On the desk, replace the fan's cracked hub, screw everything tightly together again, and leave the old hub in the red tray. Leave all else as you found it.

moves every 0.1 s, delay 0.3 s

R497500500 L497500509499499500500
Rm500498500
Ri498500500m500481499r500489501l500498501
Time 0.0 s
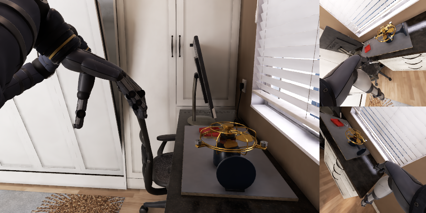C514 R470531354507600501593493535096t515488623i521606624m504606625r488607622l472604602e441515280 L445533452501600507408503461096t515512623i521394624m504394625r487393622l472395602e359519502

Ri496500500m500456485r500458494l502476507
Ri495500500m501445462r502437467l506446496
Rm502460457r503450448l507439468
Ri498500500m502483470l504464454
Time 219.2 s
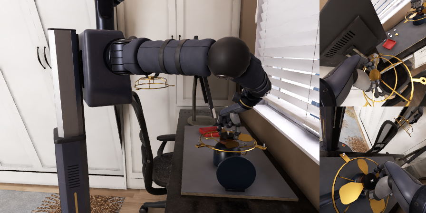C514 R560579455500600500439500579032t515514625i515579626m506544574r490541566l479539559e527504375 L483533587500600500400500508033t515477624i523429626m507428625r490457556l478458551e375503602

Rt501516497i501483497l500500497
Rt500512498i501488498m500500497r500500497
Rt500508499i501492499m500500497r500500497l501501498
Rt500505500i501494500m500500497l501501498
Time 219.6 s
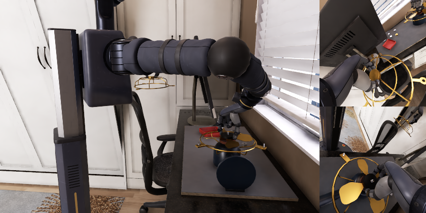C514 R560579455500600500439500579028t515517624i515577625m506544571r490541564l479539557e527504375 L483533587500600500400500508033t515477624i523429626m507428625r490457556l478458551e375503602

Rt500503500i501496500m500500497r500500497l500501498
Rt500502500i500497500m500500497r500501497l500500498
Rt500502500i500498500m500500499r499501499l500500499
R498500499t500501500i500499500m500500501l500500501
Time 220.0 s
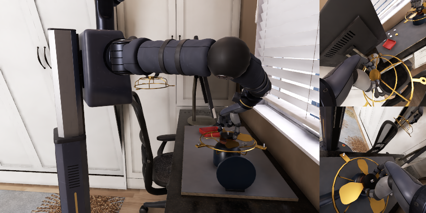C514 R560579455500600500439500579029t515516624i515577626m506544568r490541561l479540555e527504375 L483533587500600500400500508033t515477624i523429626m507428625r490457556l478458551e375503602

R498497499m500500503r500500502l500500502
R498493499t500501500m500500503r500500502
R498486499i500499500r500499502l500499502e514496518 Le526501513
R498481499t500501500m500500502r500499502e514493518
R498483498
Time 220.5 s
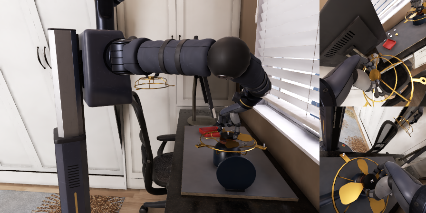C514 R560578455500600500439500579030t515515624i515578626m506544569r490541561l479540555e527504375 L483533587500600500400500508033t515477624i523429626m507428625r490457556l478458551e375503602

R498489498m500500502r500500501l501500501
R498495499t500501500r500500501
hold
Ri500500499l500500501
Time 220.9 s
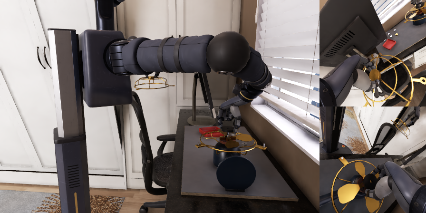C514 R560571455500600500439500579031t515515624i515578626m506544571r490540563l478539557e526502374 L483533587500600500400500508033t515477624i523429626m507428625r490457556l478458551e375503602

Lt501480495m498510497
R498500499t500502500i500498500
R499497500500501500500t500506500i500494500
R502493504500502500500t501511499i501489499m500500497r500501498l501501498
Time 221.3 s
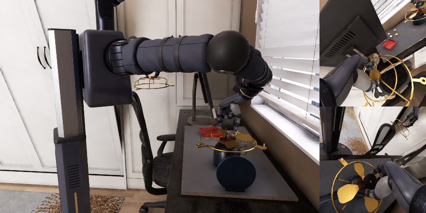C514 R560570455500600500439500579031t515515624i515578626m506544572r490540564l479539558e526501374 L483533587500600500400500508033t515477624i523429626m507428625r490457556l478458551e375503602

R508490512500505500500t501509499i501491499r500500497 Lt502482496
R514490520500509500500t501507499i501493499m500500497r500500497l501500498
R521493529500513500500t500505499i500495499m500500497r500500497l500500498 Lm498510497
R526498535499515500500t500504500i500496500r500501498e533498550
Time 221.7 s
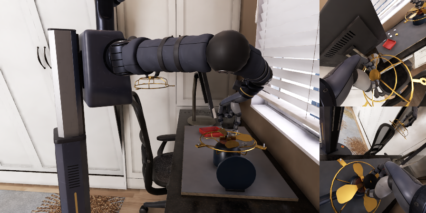C514 R562568457500600500441500581029t515516625i515577625m506544570r490541563l479540557e527501376 L483533587500600500400500508033t515476624i523429626m507428625r490457556l478458551e375503602

R527505537499516500500t500503500i500497500m500501500r500501500e532501553 Li501508498m498509497
R527512537500516499500m500500502r500500501l500500501e530506555
R524523534500515499500t500503500i501497500m500500503r500500502
R522532531500514499500t500502500r500500502l500500502
